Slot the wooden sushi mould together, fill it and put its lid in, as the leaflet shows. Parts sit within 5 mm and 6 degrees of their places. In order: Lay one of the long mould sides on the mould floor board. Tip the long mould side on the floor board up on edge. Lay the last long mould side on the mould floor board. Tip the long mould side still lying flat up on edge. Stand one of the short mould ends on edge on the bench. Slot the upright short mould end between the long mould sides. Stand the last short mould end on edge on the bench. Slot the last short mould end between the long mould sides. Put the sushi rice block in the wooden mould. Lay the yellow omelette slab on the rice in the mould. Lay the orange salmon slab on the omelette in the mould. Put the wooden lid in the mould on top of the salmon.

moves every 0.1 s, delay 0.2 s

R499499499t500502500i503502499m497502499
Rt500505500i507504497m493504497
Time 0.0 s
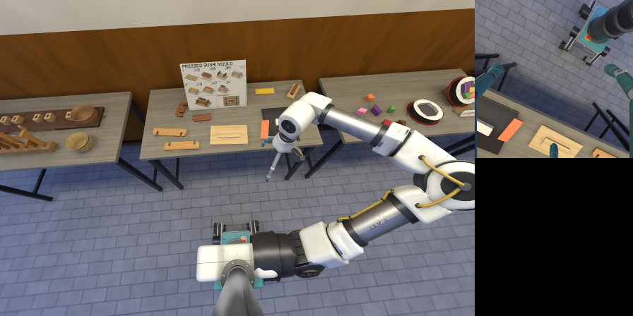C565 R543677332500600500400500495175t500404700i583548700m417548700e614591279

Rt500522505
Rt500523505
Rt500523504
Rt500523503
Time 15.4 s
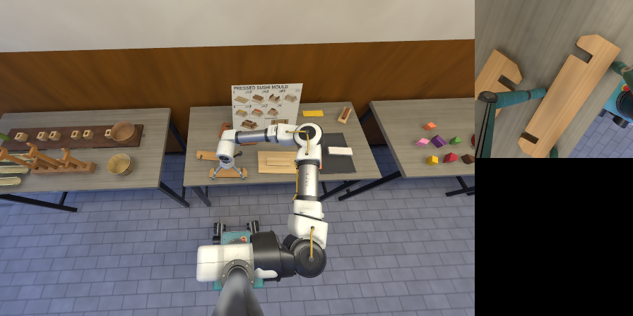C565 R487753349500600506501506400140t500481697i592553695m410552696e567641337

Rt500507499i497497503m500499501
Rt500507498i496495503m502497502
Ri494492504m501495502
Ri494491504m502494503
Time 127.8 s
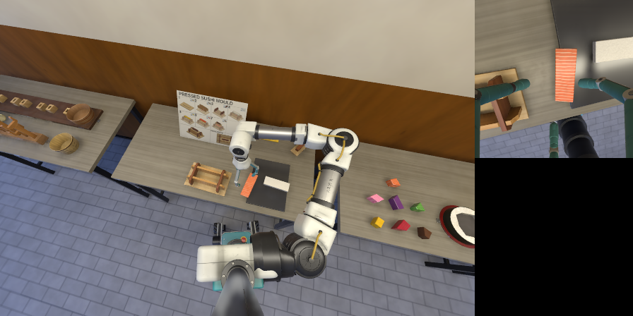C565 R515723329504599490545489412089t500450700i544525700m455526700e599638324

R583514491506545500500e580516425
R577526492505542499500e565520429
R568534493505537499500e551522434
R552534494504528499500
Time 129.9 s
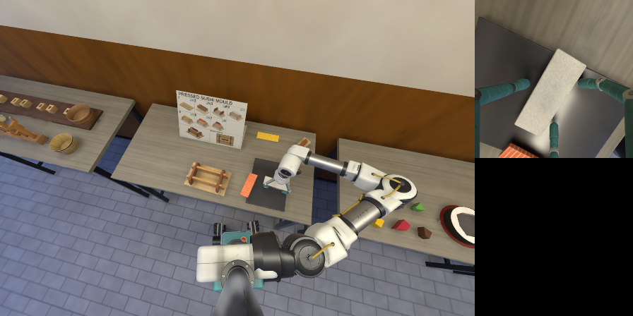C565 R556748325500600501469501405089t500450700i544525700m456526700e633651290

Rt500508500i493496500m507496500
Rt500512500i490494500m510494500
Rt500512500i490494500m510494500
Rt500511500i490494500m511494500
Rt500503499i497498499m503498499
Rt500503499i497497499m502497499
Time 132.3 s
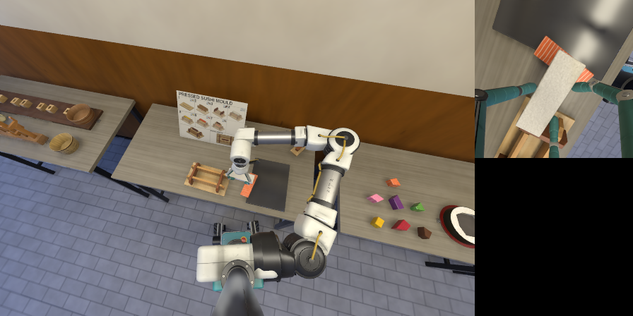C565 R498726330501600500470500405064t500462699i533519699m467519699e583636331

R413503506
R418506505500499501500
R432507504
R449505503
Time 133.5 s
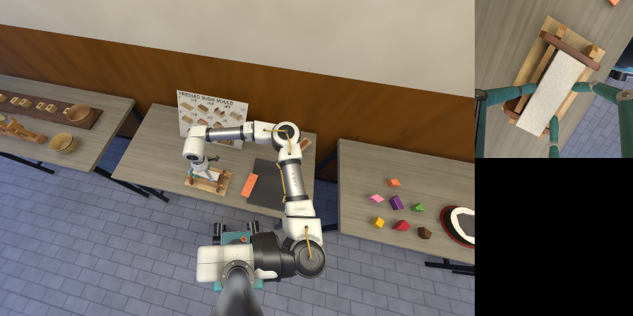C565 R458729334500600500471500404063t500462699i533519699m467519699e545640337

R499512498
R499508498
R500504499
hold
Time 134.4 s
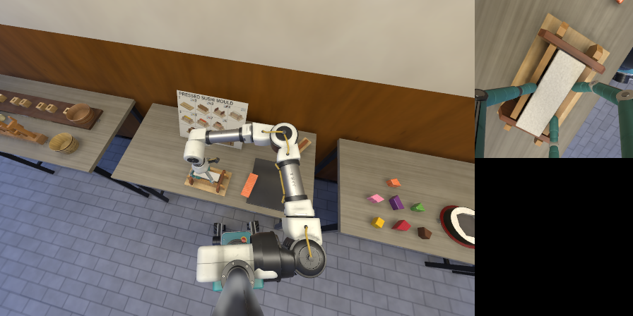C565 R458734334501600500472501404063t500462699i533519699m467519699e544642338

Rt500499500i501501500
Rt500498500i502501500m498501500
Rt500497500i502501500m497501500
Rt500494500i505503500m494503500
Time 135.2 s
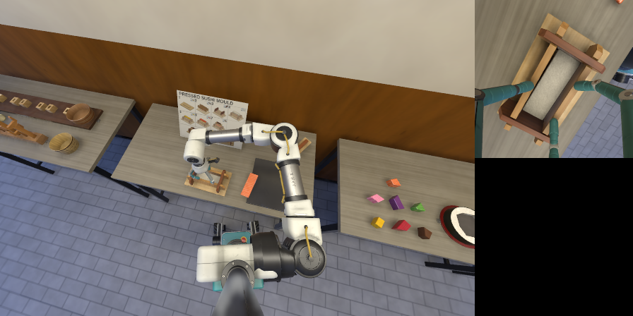C565 R458733334501600500472501404082t500452699i541524699m459523699e544642338

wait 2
R505491502
R515485507
R534486516500499500500
R554493525
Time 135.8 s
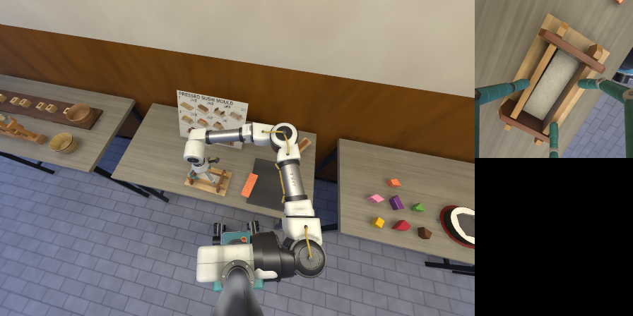C565 R459732334501600500472501404088t500449699i543525699m456525699e546641338

R568501533e568498495
R576505537500499500500
R577507540
R575507543500499500500
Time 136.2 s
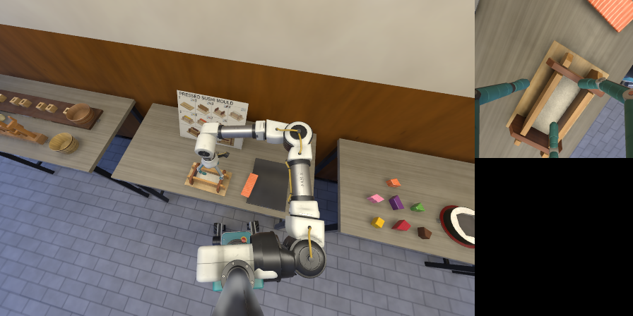C565 R475731342500600500473501404088t500449699i543525699m456525699e565640337

R573507547
R571507551500499499500
R568506555500499499500
R565506558
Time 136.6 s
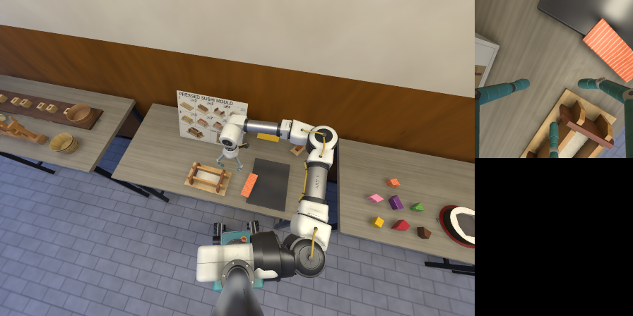C565 R499734357500600500474500403088t500449699i543525699m456525699e584643332

R563505561500499500500
R561505563
R561506563501499500500
R561508561
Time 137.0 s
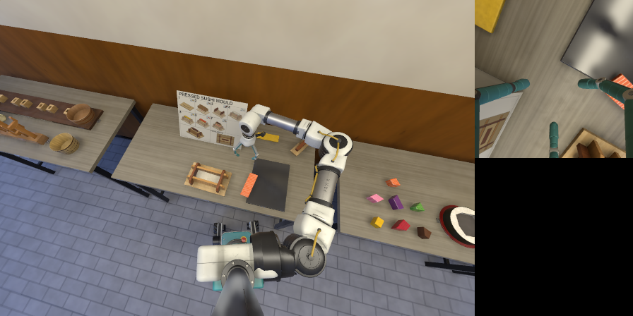C565 R519736376500600499475499403088t500449699i543525699m456525699e593647328

R561510558501499499500
R560511552501499499500
R550511542
R538508530
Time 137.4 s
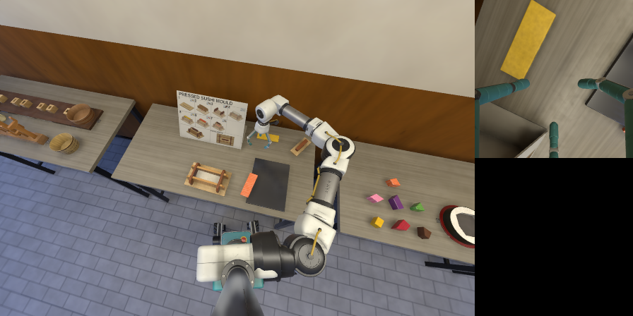C565 R538739396500600499476499403088t500449699i543525699m456525699e594651328

R522505517
R510501508
hold
hold
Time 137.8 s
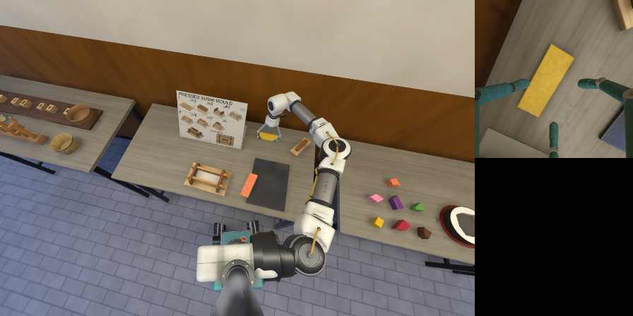C565 R550742405500600499477499403088t500449699i543525699m456525699e593654328

hold
hold
R498509501
R498520502
R498528503
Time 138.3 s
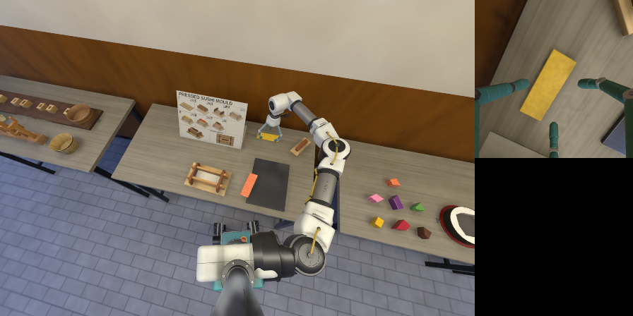C565 R551742406500600500477500403088t500449699i543525699m456525699e593654328

R498527502
R499518500
R499509499
hold
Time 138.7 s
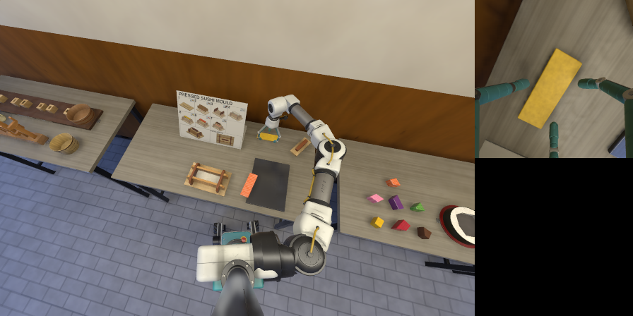C565 R550750407500600500477500403088t500449699i543525699m456525699e591658329

hold
hold
Rt500503500i498498500m502499500
Rt500509500i493496500m507496500
Rt500512500i490494500m510494500
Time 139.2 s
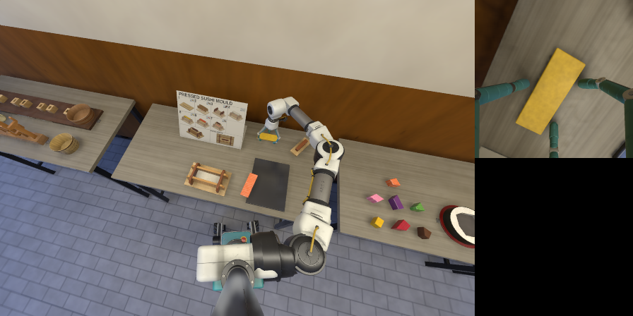C565 R551752407500600500477500403088t500450699i543525699m457525699e591659329

Rt500512500i490494500m510494500
Rt500511500i490494500m510494500
Rt500503499i497498499m503498499
Ri497497499m503497499
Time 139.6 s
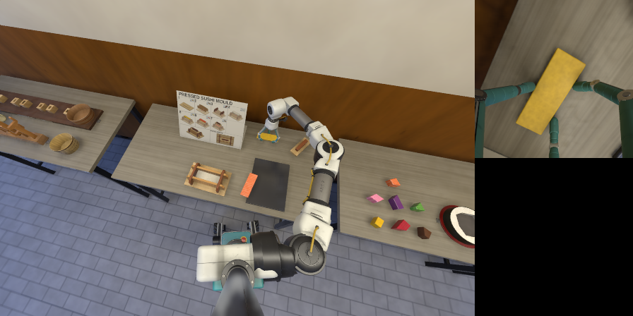C565 R551752407500600500477500403067t500460700i534520700m466521700e591659329

Rt500502499i498497499m502497499
Rt500506500i497496500m503496500
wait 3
R499487499e501492499
R499473498
R499451498
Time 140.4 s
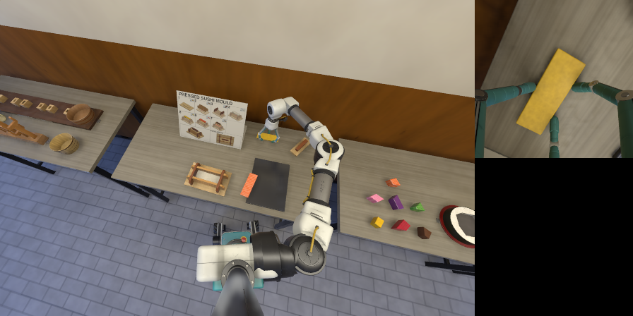C565 R551752407500600500477500403065t500461700i533520699m467520700e591658329

R497437494
R489438479
R478450459
R468469441
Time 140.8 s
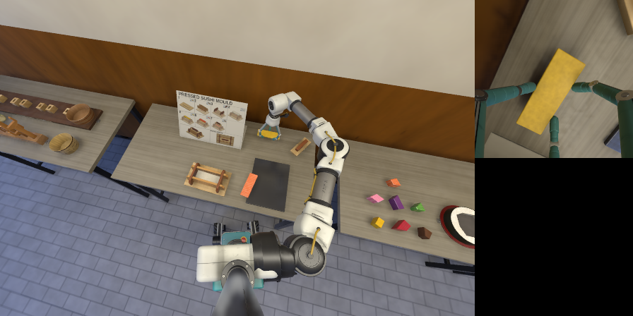C565 R550737406500600500477500403065t500461700i533520700m467520700e594649328

R462483430t500505499i498495499m502496499
R458493425
R454497425e512491491
R449498428499501501500
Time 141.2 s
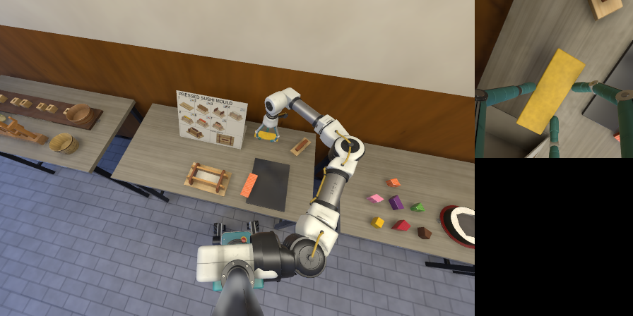C565 R541727389501600501477501403065t500461700i533519699m467520700e601643323

R443499432
R437499438
R432499444499501500500
R427498450499501500500
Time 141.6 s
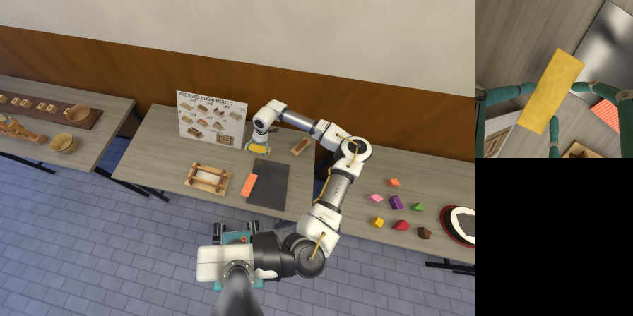C565 R525728367500600501476501403065t500460700i533519699m467519699e600641324

R424499455499502500500e449495524
R421499460e441496524
R419499464e435495522
R418498467500501501500
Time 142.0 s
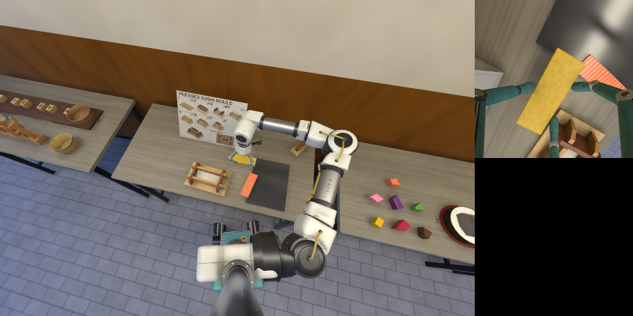C565 R502727351500600500475500403065t500460700i533519699m467519699e584639331

R418499468500502501500
R420500469
R425501472
R441505477500501500500
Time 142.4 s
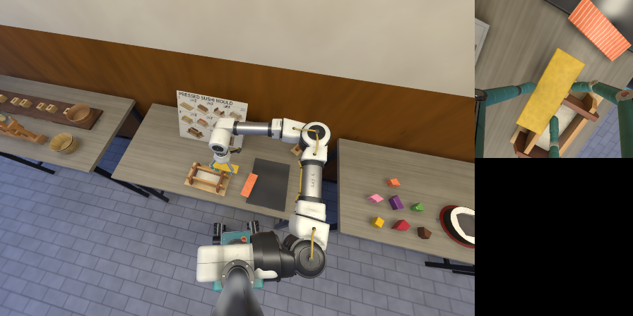C565 R477727341500600500473500404065t500460700i533519699m467519699e561638337

R458509483
R477508490
hold
hold
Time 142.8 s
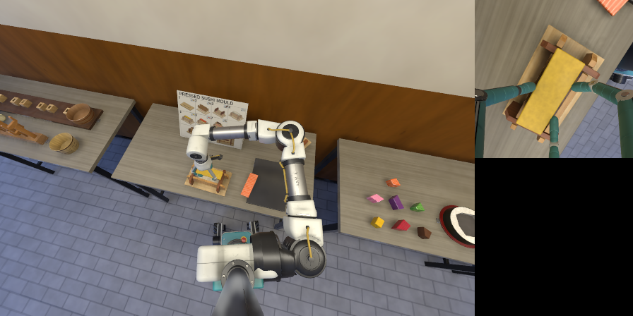C565 R459729334501600500472500404065t500460700i533519699m467519699e546640338

R499499499500500501500
R499499499
hold
R499503498
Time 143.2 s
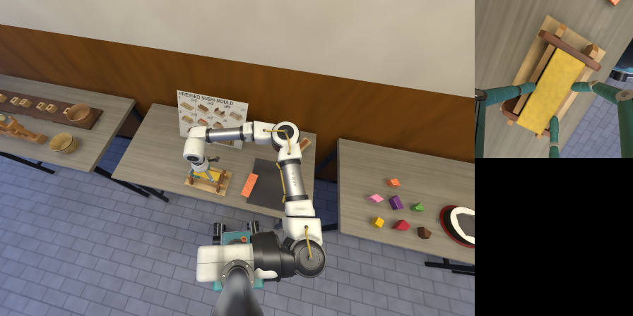C565 R458730334500600500472500404065t500460700i533519699m467519699e545641338

R498509498501501500500
R498512498502501500500
R498510498
hold
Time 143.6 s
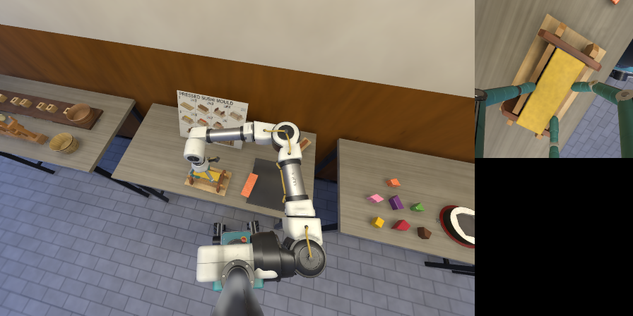C565 R458732333499600500471500404065t500460700i533519699m467519699e545642338

hold
hold
hold
Rt500503500i499498500m500498500
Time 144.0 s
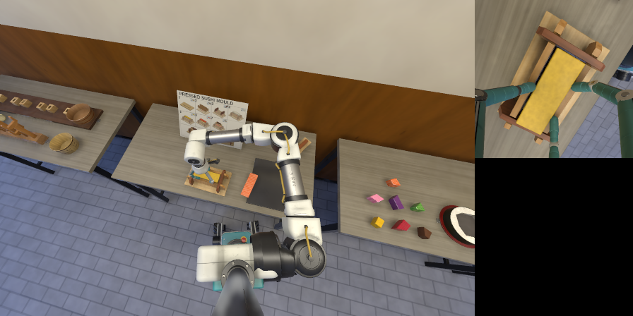C565 R457734333499600501471501404065t500460700i533519699m467519699e544642338

Rt500499500i500500501m500500501
Ri501500500m499501500
Rt500498500i502501500m499501500
Rt500498500i502501499m498501499
Rt500497500i503501500m497501500
Rt500492500i507504500m492504500
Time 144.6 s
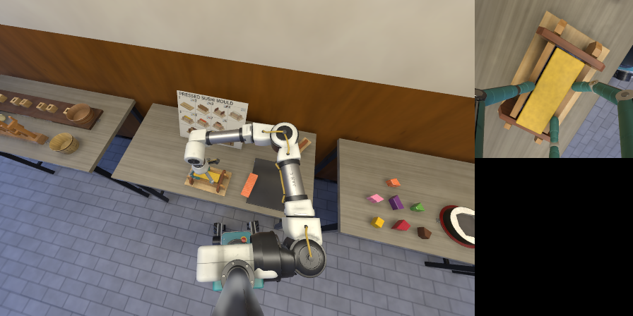C565 R457734333499600501471501404069t500458700i535520700m466521700e544642338

Ri508505500m492504500
Rt500495500
hold
hold
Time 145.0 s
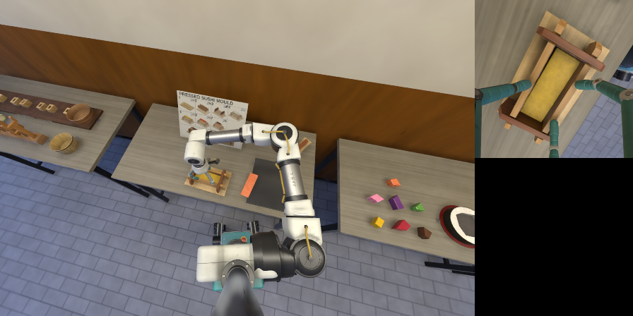C565 R457734333499600501471501404085t500450700i542524699m458524699e544642338

hold
Rm499500500
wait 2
R505490498499497500500
R514483497498491500500
R531482496496480500500
R548488494494468499500
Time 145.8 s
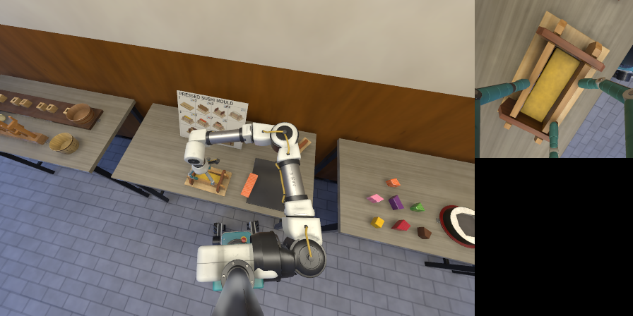C565 R458733333499600501472501404088t500450700i544525699m456525699e546641338

R561494493493460498500
R567498492492455497500
R569500490492453496500
R570501490492452495500e549504491
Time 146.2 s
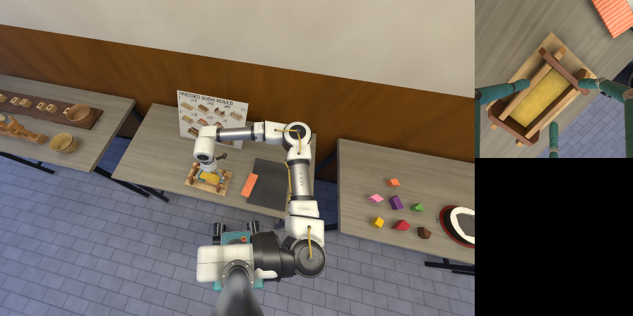C565 R473729331501600495506495400088t500450700i544525699m456525699e563642337

R569503489493452494500e547499489
R569506490494453493500
R566512489495454492500
R562520489495457492500
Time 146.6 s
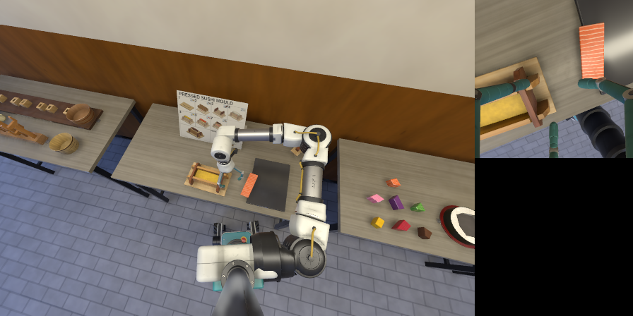C565 R496729328510599490554486417088t500450700i544525699m456525699e578642334

R550522490496465493500
R537521493498474494500
R521514495499484496500
hold
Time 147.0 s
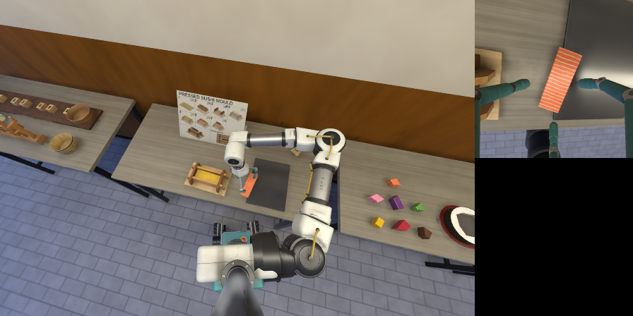C565 R516735325521597492583478449088t500450700i544525699m456525699e587644331

hold
hold
hold
R500510500
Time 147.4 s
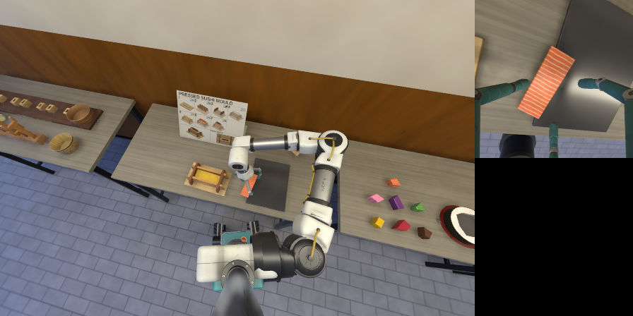C565 R520738325525597494587475458088t500450700i544525699m456525699e587645331

R500520500
R500528500500500501500
R499528499
R499519499
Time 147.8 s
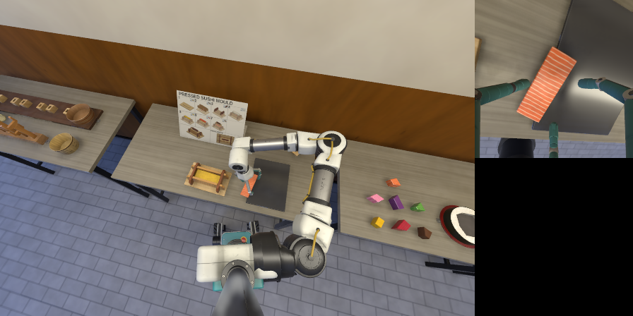C565 R520743325525597494587475458088t500450700i544525699m456525699e587648331

R499510499
R499503499
hold
hold
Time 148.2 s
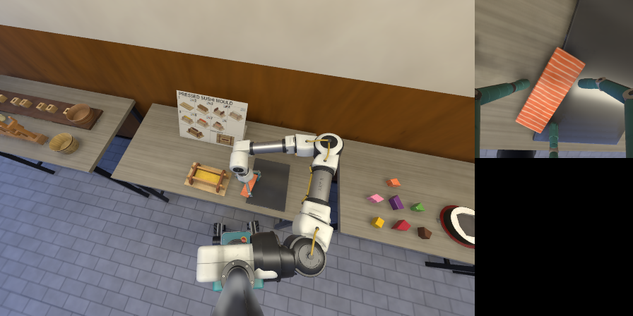C565 R520748325524597494588476458088t500450700i544525699m456525699e587651331

hold
Rt500506500i495497500m505497500
Rt500511500i490494500m510495500
Rt500512500i490494500m511494500
Rt500512500i490494500m510494500
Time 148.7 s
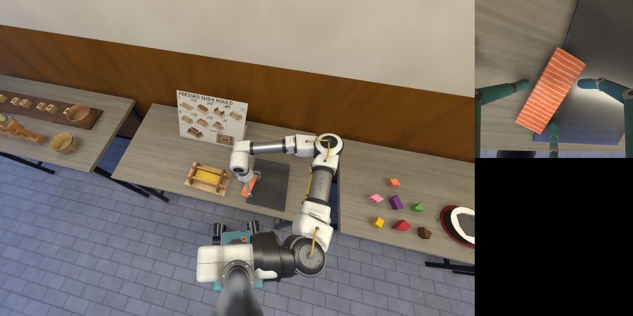C565 R520748325524597494588476458077t500456700i539523699m461522699e587651331

Rt500502499i498499500m502499500
Rt500503499i497497499m502498499
Rm502497499
Rt500506499i495496499m505496499
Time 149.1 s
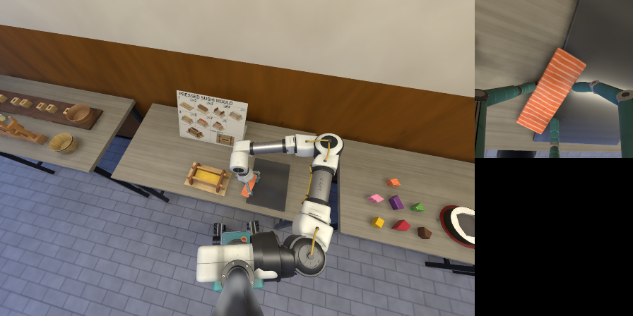C565 R520748325524597494588476458067t500460699i534520699m466521699e587651331

Ri496496500m504496500
hold
hold
R497486499501502500500
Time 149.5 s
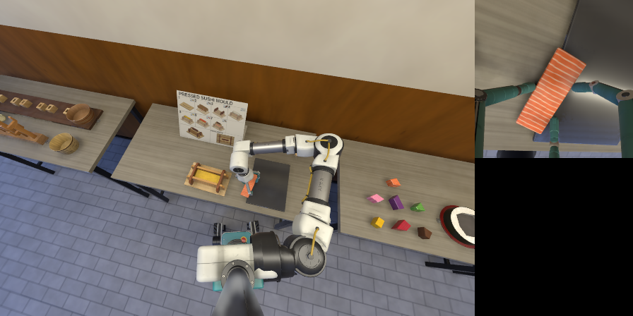C565 R520748325524597494588476458065t500460699i533520699m467520699e587651331

R492473500501505500500
R477456503501515502500e495478501
R461448505502525504500
R445450508503536506500
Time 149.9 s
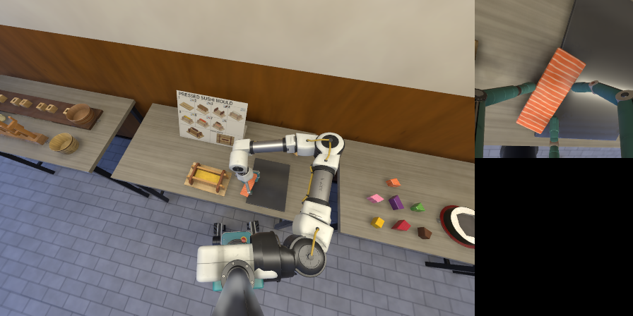C565 R518742325523597493585477453065t500460699i533520700m467520699e586648332

R434460509504543507500
R428473509505547507500i497495499
R425485509506549506500
R424493508507550505500e452494510
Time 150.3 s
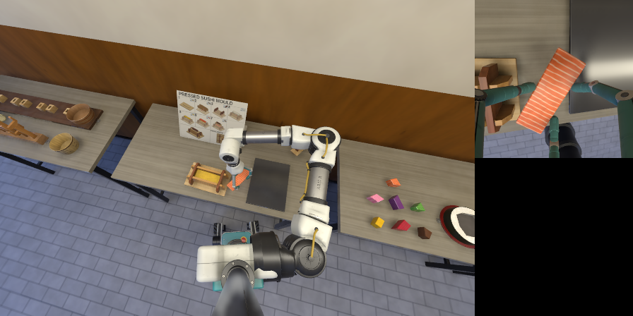C565 R498729328513599490559484421065t500460699i533520700m467520699e576642334

R424498508508550505500
R426502507508549504500
R430505507508546503500t500505500i498496499m502496499
R441506505507538502500
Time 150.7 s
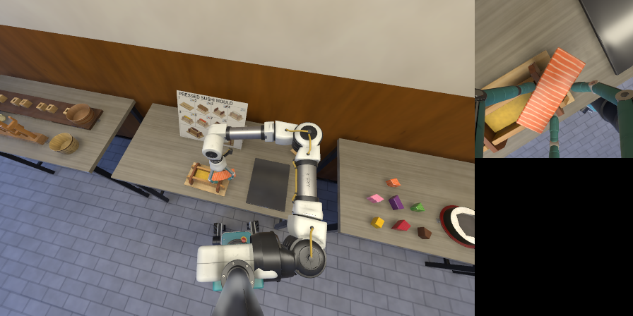C565 R474728331503600493510493401065t500460699i533519699m467519699e559641337

R455506504506529501500
R473504502504518501500
hold
hold
